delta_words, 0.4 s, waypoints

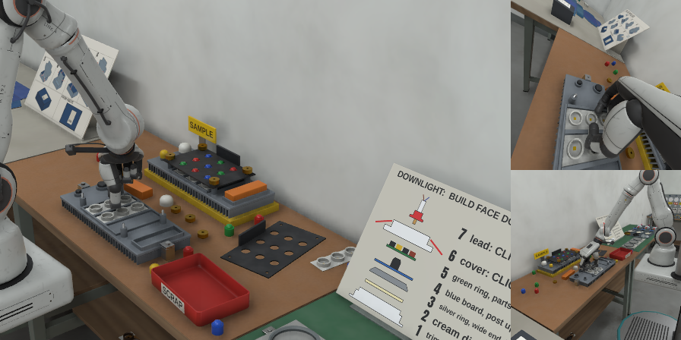R -343 870 1718, -1 100 2, -22 -2 97, 14, tips 24 41 155, 25 88 157, 9 64 89, -15 61 79, -32 59 72. Base. Camera 909, 1 41 91, 100 -1 0

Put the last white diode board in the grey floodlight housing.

R right 27 up 42 away 5 cw 7 open 9t500495499i499508499m500499510r501498509l501497506 B500500500
